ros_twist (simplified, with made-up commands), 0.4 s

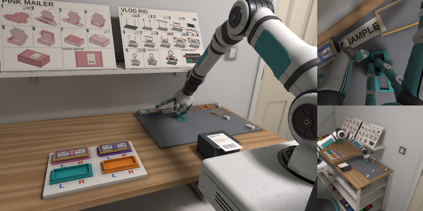R 810 -65 36, 50 7 -86, -86 -11 -51, 21, tips 0 -17 147, 113 -37 129, 9 16 147, -9 17 147, -113 -36 129. Base. Camera -149 446 453, 87 -36 -34, -37 -93 4

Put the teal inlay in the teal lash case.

twist: {linear: {x: -0.097, y: -0.013, z: -0.006}, angular: {x: -0.07, y: 0.49, z: -0.01}}
gripper: {position: 0.018}
thumb: {thumb_x: 0.000, thumb_y: 0.000, thumb_z: 0.000}
index: {index_x: 0.000, index_y: 0.000, index_z: 0.000}
middle: {middle_x: 0.000, middle_y: -0.004, middle_z: 0.001}
ring: {ring_x: -0.002, ring_y: -0.007, ring_z: -0.002}
little: {little_x: 0.000, little_y: 0.000, little_z: 0.000}
cmd_vel: {linear: {x: 0.000, y: 0.000}, angular: {z: 0.000}}
